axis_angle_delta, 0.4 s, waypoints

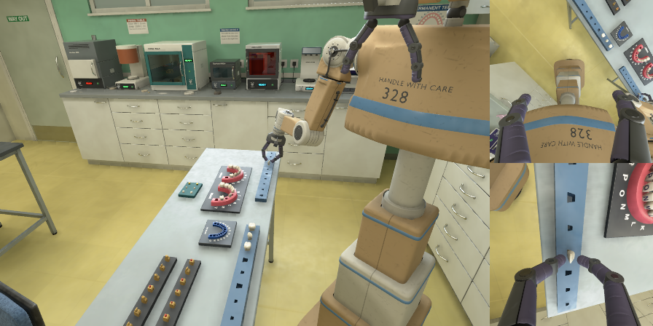R -21 -633 50, 16 -21 -97, 59 -77 26, 17, tips 0 -17 146, 0 17 147. L 281 -43 575, 0 0 -100, 0 -100 0, 126, tips 0 75 146, 0 -74 147. Base. Camera 880 217 679, -58 -67 -46, -75 67 -3

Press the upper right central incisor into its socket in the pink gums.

right position: 0.0 0.0 -0.8; rotation: -0.10 0.44 -0.89 0.3; gripper: 0.7; thumb: 0.0 0.4 0.0; index: 0.0 -0.5 0.0
left position: 0.0 0.0 0.0; rotation: 0.46 0.89 -0.02 0.1
base: 0.0 0.0 0.0
